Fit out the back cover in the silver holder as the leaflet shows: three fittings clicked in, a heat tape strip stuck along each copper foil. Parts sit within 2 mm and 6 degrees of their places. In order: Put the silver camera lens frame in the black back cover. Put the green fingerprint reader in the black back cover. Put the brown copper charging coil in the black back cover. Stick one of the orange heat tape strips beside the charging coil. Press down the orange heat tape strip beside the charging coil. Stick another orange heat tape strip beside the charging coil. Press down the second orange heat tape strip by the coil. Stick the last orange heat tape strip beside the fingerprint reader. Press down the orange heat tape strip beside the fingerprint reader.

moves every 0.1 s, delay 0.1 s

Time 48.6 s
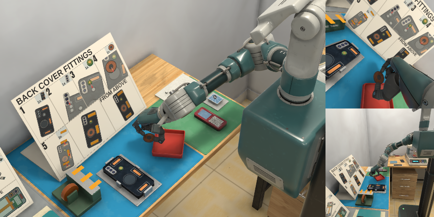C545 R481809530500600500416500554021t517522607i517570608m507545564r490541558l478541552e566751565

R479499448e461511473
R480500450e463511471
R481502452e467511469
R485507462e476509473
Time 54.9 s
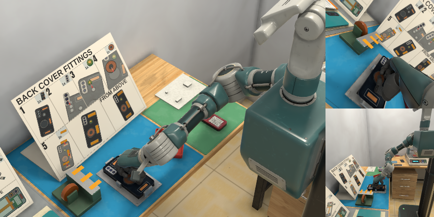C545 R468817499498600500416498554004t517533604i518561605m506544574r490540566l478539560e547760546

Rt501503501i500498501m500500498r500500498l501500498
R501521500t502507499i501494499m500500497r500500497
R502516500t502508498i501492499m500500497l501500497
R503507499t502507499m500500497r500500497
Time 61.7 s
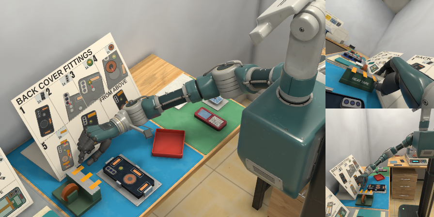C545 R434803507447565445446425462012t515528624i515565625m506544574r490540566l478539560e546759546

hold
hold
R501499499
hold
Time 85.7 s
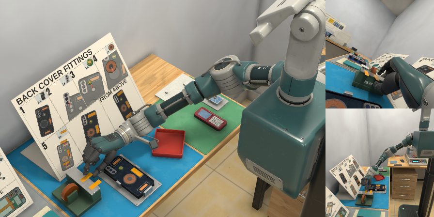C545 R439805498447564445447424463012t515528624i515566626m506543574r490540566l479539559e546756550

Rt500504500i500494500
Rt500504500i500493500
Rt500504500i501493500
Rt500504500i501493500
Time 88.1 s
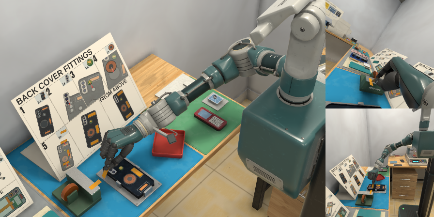C545 R459793493453581464430441460000t515539624i517551625m506544568r490541561l478540555e562748565

R543502486511493487500
R536514490510491488500
R528526492508490490500
R516527494508492490500
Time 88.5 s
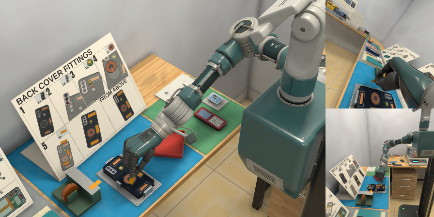C545 R475799488471591472427460445000t515539624i517551625m506544568r490541561l478540555e559733569

R507522496510496490500
R502516498512498489500
R501511499513499487500
R500507499514500487500
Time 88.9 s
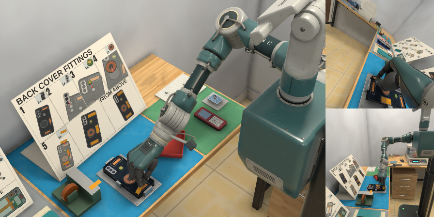C545 R477807488488598486425482437000t515539624i517551625m506544568r490541561l478540555e544719563

R501506499515500487500
R501505500515500487500e459447452
R501504500514500487500e462451443
R501503499512500489500e468459440
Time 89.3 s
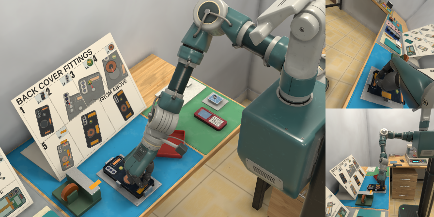C545 R478809489505600505424507436000t515539624i517551625m506544568r490541561l478540555e531703550

R500503500510500492500e475467441
R500503501507501494500e484481457
R502503501505501496500e492493477
R503502500502500497500e497499492
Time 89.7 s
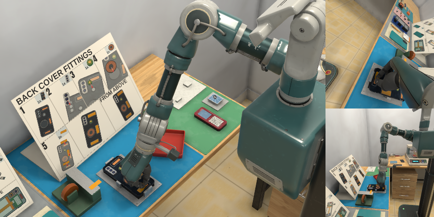C545 R478811490516597518425524438000t515539624i517551625m506544568r490541561l478540555e521689528

Re499501498
R502501499500500500500e500501501
hold
hold
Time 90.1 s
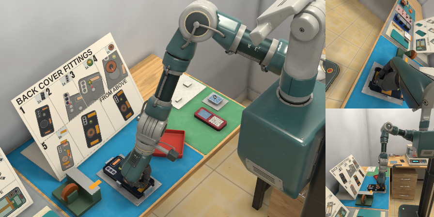C545 R479811490517597519426525438000t515539624i517550625m506544568r490541561l478540555e520688525

hold
R503500499e501502504
R504500500500501500500e501501504
Re501501503
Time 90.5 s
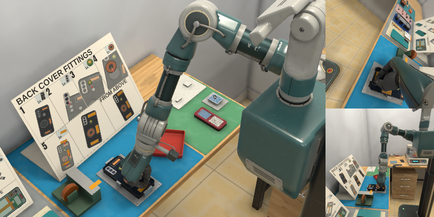C545 R479811490518597518425525439000t515539624i517550625m506544568r490541561l478540555e520688526

hold
R501501499e500504503
R501503499e501507508
R501505498e501510509
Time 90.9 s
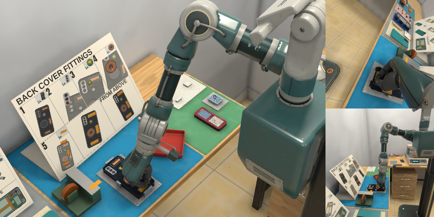C545 R479811490518597518425525439000t515538624i517549625m506544568r490541561l478540555e520689527

R501507498e500511507
R501507498t501505499i500499500e499509504
Re499507502
hold
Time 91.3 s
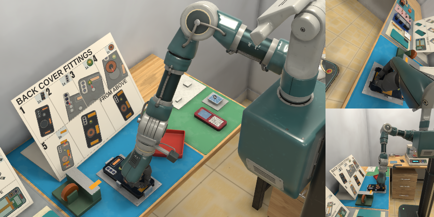C545 R479812490517597518425525439000t515536625i517546624m506544568r490541561l478540555e521691529

hold
hold
R502502498e501504505
R502500499e502504507
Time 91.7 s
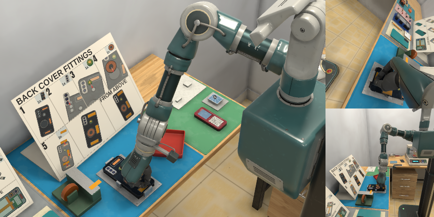C545 R479812490517597519425525439000t515535625i517547624m506544568r490541561l478540555e521692530

R502498498e503504509
R501496498e503504509
R499497496t502506498e502505507
R497499495500499500500e501508506
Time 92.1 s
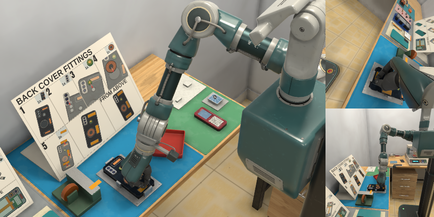C545 R479811490518597518425525439000t515538625i517550625m506544568r490541561l478540555e522693533

R499500497e502507507
R501499500e504506510
R502499501e503504507
Re501503503
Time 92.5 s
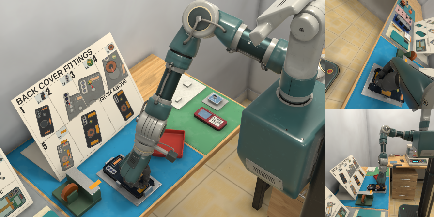C545 R478811490518597519426526438000t515538624i517550625m506544568r490541561l478540555e523695536

hold
hold
hold
hold
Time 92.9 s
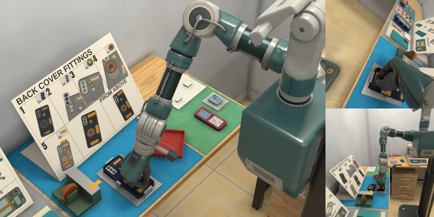C545 R478811490518597519426526438000t515538624i517550625m506544568r490541561l478540555e523695536

hold
R502501499
hold
hold
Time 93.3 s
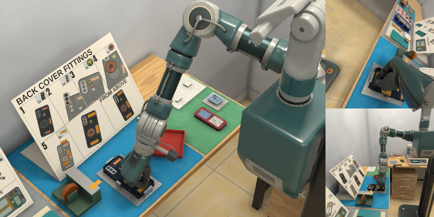C545 R478811490518597519426525438000t515538624i517550625m506544568r490541561l478540555e523695536

hold
R501499499500501500500e501503503
R501499499500502500500e502506506
hold
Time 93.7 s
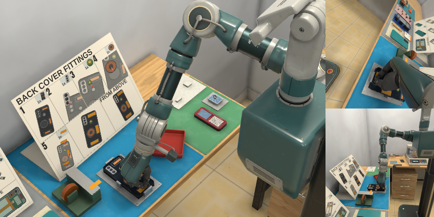C545 R478811490518597518425525439000t515538624i517550625m506544568r490541561l478540555e524696537

R501500500
R501501499e501504503
R501502499e502508506
R500504498e502512507
